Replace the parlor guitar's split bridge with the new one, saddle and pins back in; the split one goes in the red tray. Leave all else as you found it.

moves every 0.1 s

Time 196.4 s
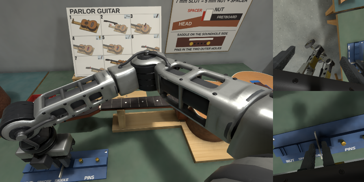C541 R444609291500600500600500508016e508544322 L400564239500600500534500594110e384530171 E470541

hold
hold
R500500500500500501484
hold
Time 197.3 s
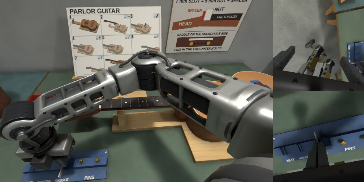C541 R444607291499600500600501508002e509544323 L400564239500600500534500594110e384530171 E470541

R501486500
R501495500
hold
hold
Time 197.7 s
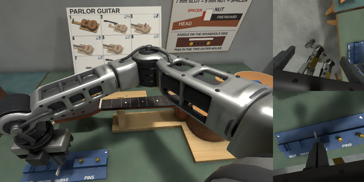C541 R444603291500600500600500508002e509542323 L400564239500600500534500594110e384530171 E470541

R500482500
R502462501
R511449503
R521444506
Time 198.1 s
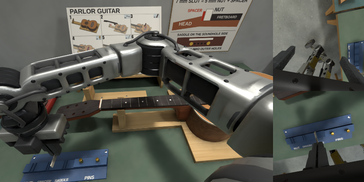C541 R447586292499600500600501508002e511535325 L400564239500600500534500594110e384530171 E470541

R530446511
R538454515
R547469521
R553484528
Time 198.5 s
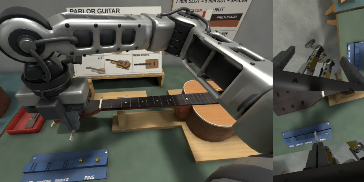C541 R465569300499600500600501508002e526525331 L400564239500600500534500594110e384530171 E470541

R556494531
R557499532
R558501532
R558501533
